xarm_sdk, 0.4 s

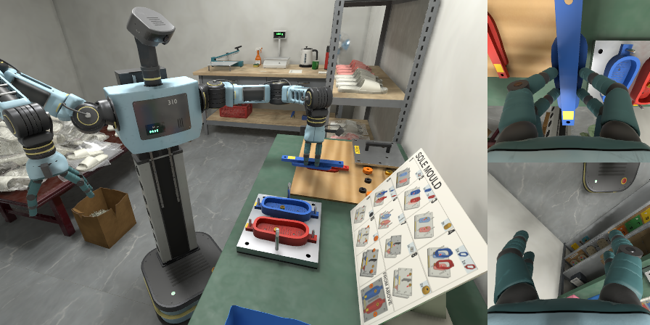R 303 -360 197, 0 0 -100, 0 100 0, 112, tips 19 -66 131, 19 66 131, -19 66 131, -19 -66 131. L 492 388 159, 0 1 -100, 64 -77 -1, 30, tips 19 23 131, 19 -23 132, -19 -22 132, -19 21 131. Base. Camera 1052 -256 603, -74 47 -48, 55 83 -3
right.set_servo_cartesian([302.8, -359.6, 197.4, -179.9, -0.1, 179.9])
right.set_gripper_position(850)
right.move_thumb(18.6, -65.8, 131.2)
right.move_index(18.6, 65.7, 131.2)
right.move_middle(-18.6, 65.7, 131.2)
right.move_ring(-18.6, -65.7, 131.2)
left.set_servo_cartesian([492.4, 388.5, 159.0, -179.6, 0.0, 39.6])
left.set_gripper_position(227)
left.move_thumb(18.5, 22.5, 131.1)
left.move_index(18.6, -23.4, 131.5)
left.move_middle(-18.6, -21.7, 131.5)
left.move_ring(-18.6, 20.8, 131.4)
base.move(0.0, 0.0, 0.0)

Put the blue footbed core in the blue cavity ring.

right.set_servo_cartesian([302.5, -360.1, 197.2, -180.0, -0.1, 179.9])
left.set_servo_cartesian([530.5, 258.9, 136.8, -180.1, 0.1, 40.1])
left.set_gripper_position(116)
left.move_thumb(18.5, -2.2, 120.3)
left.move_index(18.6, 12.6, 112.5)
left.move_middle(-18.6, 14.3, 112.5)
left.move_ring(-18.6, -14.0, 112.4)
base.move(-0.1, 0.2, 0.0)
